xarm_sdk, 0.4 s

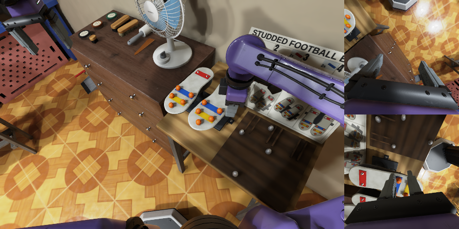R 425 -397 203, 0 1 -100, -94 33 0, 31. L 588 100 417, 0 0 -100, 0 100 0, 94. Base. Camera 111 -238 681, 56 5 -83, -10 -99 -13
right.set_servo_cartesian([425.2, -397.4, 202.8, 179.9, 0.6, -109.6])
right.set_gripper_position(279)
left.set_servo_cartesian([588.1, 99.6, 416.7, -180.0, 0.0, -180.0])
left.set_gripper_position(850)
base.move(0.0, 0.0, 0.0)

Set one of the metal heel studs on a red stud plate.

right.set_servo_cartesian([425.6, -461.6, 113.8, 180.3, -0.1, -86.7])
left.set_servo_cartesian([588.2, 100.2, 416.6, -180.0, 0.0, -180.0])
base.move(-0.1, 0.1, 0.0)
